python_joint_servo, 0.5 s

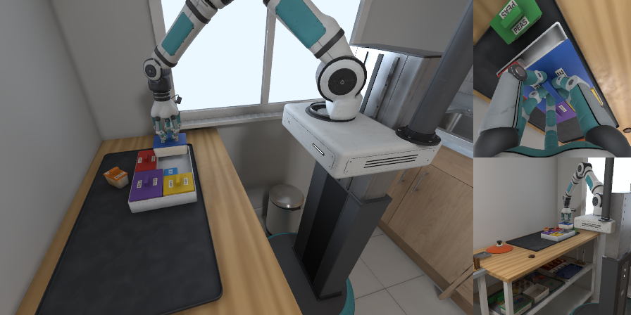R joints 27 40 95 2 46 -121, 572 -254 1030, 0 2 -100, -6 100 2, 24, tips 0 -28 145, 11 -4 146, 11 12 144, -12 11 144, -11 -5 146. Torso joints 826. Base. Camera 476 544 1428, -18 -82 -55, -98 21 1
arm.servo_j([0.470, 0.696, 1.653, 0.030, 0.800, -2.120])
arm.gripper.move(0.024)
arm.move_thumb(0.000, -0.028, 0.145)
arm.move_index(0.011, -0.004, 0.146)
arm.move_middle(0.011, 0.012, 0.144)
arm.move_ring(-0.012, 0.011, 0.144)
arm.move_little(-0.011, -0.005, 0.146)
torso.move(0.826)
base.move(0.000, 0.000, 0.000)

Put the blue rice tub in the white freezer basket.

arm.servo_j([0.497, 0.733, 1.620, 0.018, 0.797, -2.124])
arm.gripper.move(0.009)
arm.move_thumb(0.000, -0.019, 0.140)
arm.move_index(-0.014, -0.006, 0.130)
arm.move_middle(-0.008, 0.008, 0.136)
arm.move_ring(0.006, 0.009, 0.136)
arm.move_little(0.013, -0.007, 0.130)
